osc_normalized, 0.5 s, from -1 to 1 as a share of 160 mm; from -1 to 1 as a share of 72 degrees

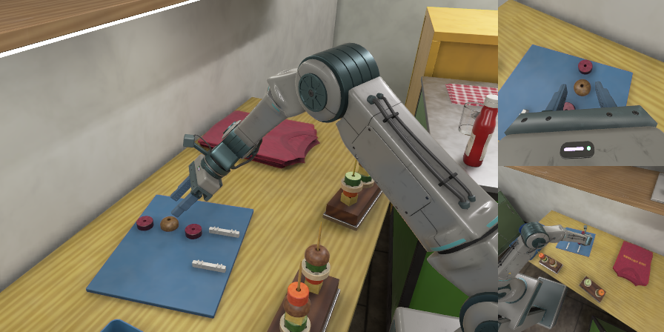R 657 -322 78, 65 30 -70, 41 -91 -1, 54. Base. Camera 312 374 657, 20 -82 -53, -97 -23 0

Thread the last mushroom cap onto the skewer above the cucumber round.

[0.030, 0.005, -0.011, 0.001, 0.005, 0.003, 0.01, 0.000, 0.000, 0.000]
